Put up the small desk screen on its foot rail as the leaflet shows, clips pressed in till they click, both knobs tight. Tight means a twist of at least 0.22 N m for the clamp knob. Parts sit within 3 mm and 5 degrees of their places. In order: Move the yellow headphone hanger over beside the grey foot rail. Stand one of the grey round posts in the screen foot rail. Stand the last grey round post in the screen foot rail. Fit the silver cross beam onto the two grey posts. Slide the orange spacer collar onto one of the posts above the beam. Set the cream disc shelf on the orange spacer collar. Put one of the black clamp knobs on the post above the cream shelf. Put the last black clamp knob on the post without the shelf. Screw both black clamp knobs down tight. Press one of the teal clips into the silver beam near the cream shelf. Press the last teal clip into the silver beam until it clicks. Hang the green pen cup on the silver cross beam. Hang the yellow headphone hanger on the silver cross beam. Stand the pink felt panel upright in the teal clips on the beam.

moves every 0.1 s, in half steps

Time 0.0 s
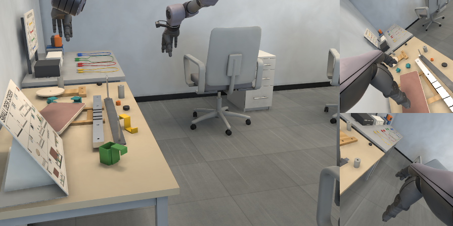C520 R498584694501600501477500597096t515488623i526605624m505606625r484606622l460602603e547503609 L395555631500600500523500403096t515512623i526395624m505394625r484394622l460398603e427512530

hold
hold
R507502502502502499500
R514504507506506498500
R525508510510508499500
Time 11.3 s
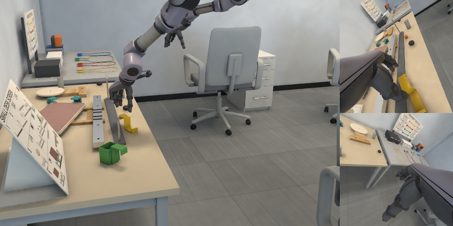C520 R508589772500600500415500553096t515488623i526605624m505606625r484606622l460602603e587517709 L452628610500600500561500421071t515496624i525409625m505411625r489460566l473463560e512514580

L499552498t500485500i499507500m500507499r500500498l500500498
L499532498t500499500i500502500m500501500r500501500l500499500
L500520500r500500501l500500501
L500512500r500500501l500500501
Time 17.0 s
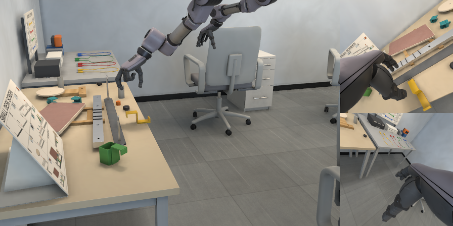C520 R553589770500600500431500572096t515488623i526605624m505606625r484606622l460602603e614517689 L459606621500600500596500527065t515493624i524413625m505413625r489460566l473462560e535512587

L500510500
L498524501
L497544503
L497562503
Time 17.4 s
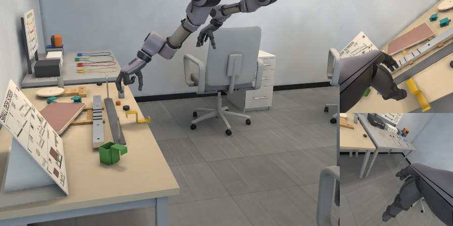C520 R553589770500600500431500572096t515488623i526605624m505606625r484606622l460602603e614517689 L459611622500600500596500527065t515493624i524413625m505413625r489460566l473462560e533513589

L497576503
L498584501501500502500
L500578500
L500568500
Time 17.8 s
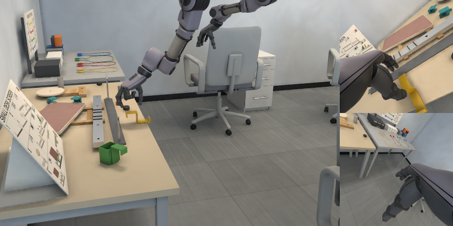C520 R553589770500600500431500572096t515488623i526605624m505606625r484606622l460602603e614517689 L458626622499600500596501527065t515493624i524413625m505413625r489460566l473462560e522518597

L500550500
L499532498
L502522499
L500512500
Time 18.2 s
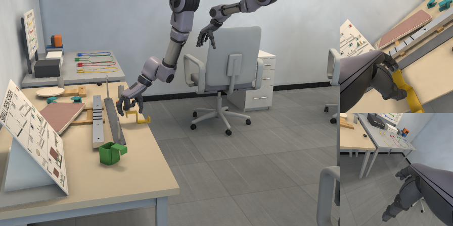C520 R553589770500600500431500572096t515488623i526605624m505606625r484606622l460602603e614517689 L458636622499600500596501527065t515493624i524413625m505413625r489460566l473462560e514519603

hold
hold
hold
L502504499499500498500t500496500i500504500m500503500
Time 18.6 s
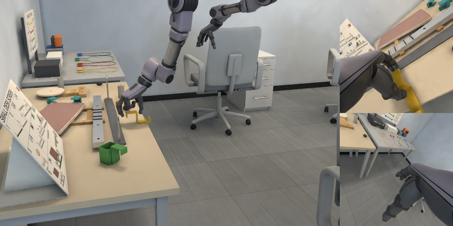C520 R553589770500600500431500572096t515488623i526605624m505606625r484606622l460602603e614517689 L458637622500600500596500527065t515493624i524413625m505413625r489460566l473462560e513520603

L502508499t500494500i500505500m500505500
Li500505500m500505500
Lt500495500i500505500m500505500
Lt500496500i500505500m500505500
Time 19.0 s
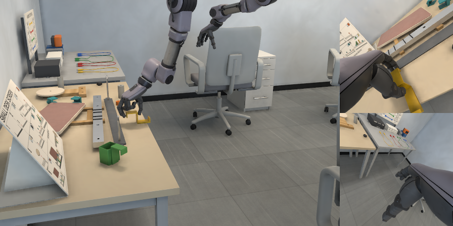C520 R553589770500600500431500572096t515488623i526605624m505606625r484606622l460602603e614517689 L458638622500600500596500527052t515487624i524419625m505419625r489460566l473462560e512520604

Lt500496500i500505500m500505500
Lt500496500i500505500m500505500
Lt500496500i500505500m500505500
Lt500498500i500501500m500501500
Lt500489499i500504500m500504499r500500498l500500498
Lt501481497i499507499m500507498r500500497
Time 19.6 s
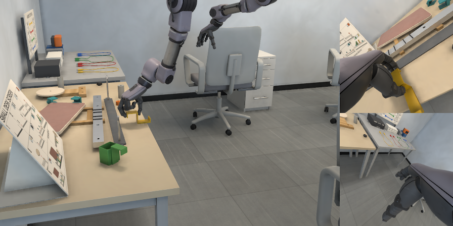C520 R553589770500600500431500572096t515488623i526605624m505606625r484606622l460602603e614517689 L458638622500600500596500527046t515484624i523424626m505424626r489460566l473462559e512520604

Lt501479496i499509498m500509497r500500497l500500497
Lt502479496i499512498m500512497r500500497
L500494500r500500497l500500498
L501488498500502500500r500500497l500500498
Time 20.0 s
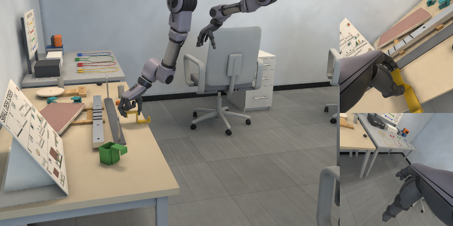C520 R553589770500600500431500572096t515488623i526605624m505606625r484606622l460602603e614517689 L458637622500600500596500526044t515483624i523424625m505424625r489460561l473462556e513520603

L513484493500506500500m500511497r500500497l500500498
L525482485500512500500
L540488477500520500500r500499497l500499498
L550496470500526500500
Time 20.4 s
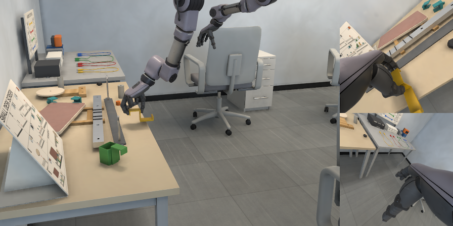C520 R553589770500600500431500572096t515488623i526605624m505606625r484606622l460602603e614517689 L463634619500600500598500518044t515483624i523425625m505424625r489460558l473462554e519518596

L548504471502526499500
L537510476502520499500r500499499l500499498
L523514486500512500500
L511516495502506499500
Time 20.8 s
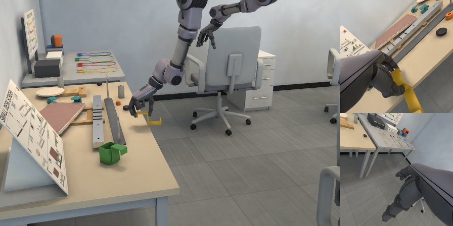C520 R553589770500600500431500572096t515488623i526605624m505606625r484606622l460602603e614517689 L471636614500600499600500504044t515483624i523425625m505425625r488458556l472461551e521516590

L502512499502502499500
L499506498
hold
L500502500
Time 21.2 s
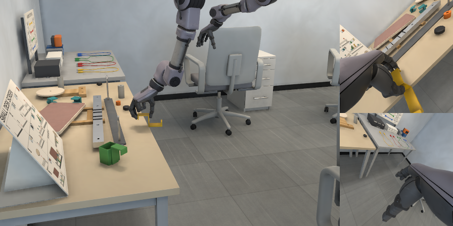C520 R553589770500600500431500572096t515488623i526605624m505606625r484606622l460602603e614517689 L472637614500600500600500503044t515483624i523425625m505425625r488458556l472461551e519517591

hold
hold
Lt502484497i499508499m500508498r500499500l500499500
Lt501494500i500503500m500503500
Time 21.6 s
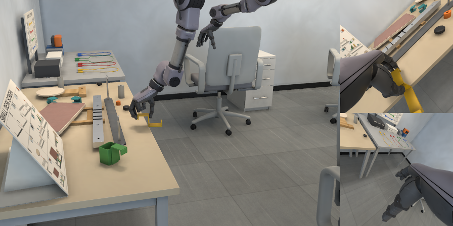C520 R553589770500600500431500572096t515488623i526605624m505606625r484606622l460602603e614517689 L471638614500600500600500503044t515483624i523424626m505424625r488458556l472460551e519517591

Lt500501500i500499500m500499500r500501500l500501500
Lr500501500l500501500
Li500499500m500499500
Lt500501500i500499500m500499500
Lt500503500i500497500m500497500
Lt500506500i501494500m500494500r500501503l500501502
